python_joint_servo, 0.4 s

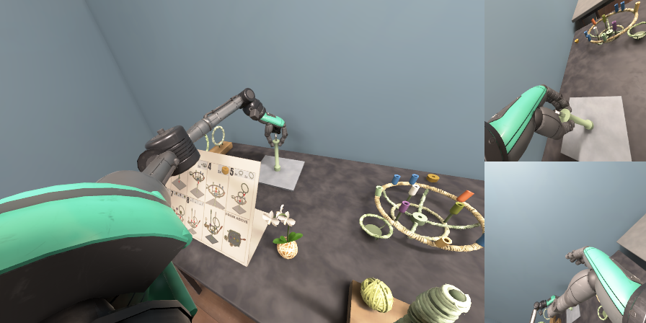R joints 35 63 19 121 -73 51 -99, 472 -222 535, 12 99 4, 99 -12 -5, 96, tips 15 -12 123, 21 106 124, 4 106 125, -13 107 122, -28 104 102. L joints 85 58 -62 49 103 -70 -52, 634 471 155, 0 0 -100, -80 60 0, 13, tips 17 -30 125, 23 -59 124, 6 -59 124, -10 -42 56, -22 -42 51. Torso joints 182. Base. Head 48 28. Camera 152 68 522, 48 66 -57, 73 -67 -15
right.servo_j([0.609, 1.098, 0.327, 2.105, -1.269, 0.892, -1.736])
right.gripper.move(0.096)
right.move_thumb(0.015, -0.012, 0.123)
right.move_index(0.021, 0.106, 0.124)
right.move_middle(0.004, 0.106, 0.125)
right.move_ring(-0.013, 0.107, 0.122)
right.move_little(-0.028, 0.104, 0.102)
left.servo_j([1.481, 1.005, -1.084, 0.855, 1.797, -1.220, -0.912])
left.gripper.move(0.013)
left.move_thumb(0.017, -0.030, 0.125)
left.move_index(0.023, -0.059, 0.124)
left.move_middle(0.006, -0.059, 0.124)
left.move_ring(-0.010, -0.042, 0.056)
left.move_little(-0.022, -0.042, 0.051)
torso.move(0.182)
base.move(0.000, 0.000, 0.000)
head.move(0.843, 0.481)

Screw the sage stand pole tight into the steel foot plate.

right.servo_j([0.610, 1.099, 0.324, 2.104, -1.269, 0.892, -1.737])
left.servo_j([1.490, 1.187, -1.243, 1.308, 1.326, -0.970, 0.216])
left.gripper.move(0.030)
left.move_thumb(0.016, -0.023, 0.124)
left.move_index(0.023, -0.067, 0.125)
left.move_middle(0.006, -0.068, 0.125)
left.move_ring(-0.010, -0.041, 0.061)
left.move_little(-0.021, -0.040, 0.056)
head.move(0.842, 0.480)
